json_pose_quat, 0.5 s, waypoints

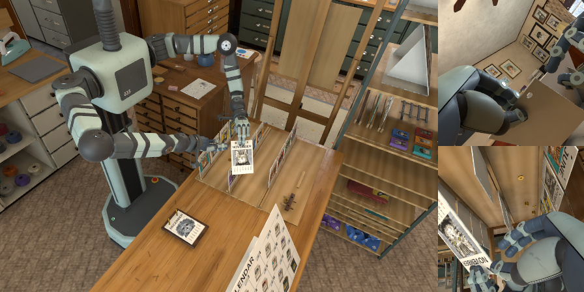R 528 66 264, 76 65 -1, -42 48 -77, 14, tips 13 26 105, 20 53 105, 5 52 105, -8 34 56. L 573 116 270, 50 -59 -64, -41 49 -77, 0, tips 13 -33 104, 19 -44 105, 5 -42 105, -9 -36 47. Base. Camera 915 -620 1048, -37 61 -71, 83 55 4
{"right": {"position": [0.528, 0.066, 0.264], "rotation": [0.701, -0.505, 0.500, -0.060], "gripper": 0.014, "thumb": [0.013, 0.026, 0.105], "index": [0.020, 0.053, 0.105], "middle": [0.005, 0.052, 0.105], "ring": [-0.008, 0.034, 0.056]}, "left": {"position": [0.573, 0.116, 0.270], "rotation": [0.145, -0.312, 0.850, -0.400], "gripper": 0.000, "thumb": [0.013, -0.033, 0.104], "index": [0.019, -0.044, 0.105], "middle": [0.005, -0.042, 0.105], "ring": [-0.009, -0.036, 0.047]}, "base": [0.000, 0.000, 0.000]}

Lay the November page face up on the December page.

{"right": {"position": [0.543, 0.075, 0.270], "rotation": [0.681, -0.503, 0.532, 0.016], "middle": [0.005, 0.052, 0.106]}, "left": {"gripper": 0.001, "thumb": [0.013, -0.047, 0.098], "index": [0.018, -0.038, 0.102], "middle": [0.005, -0.034, 0.101]}}
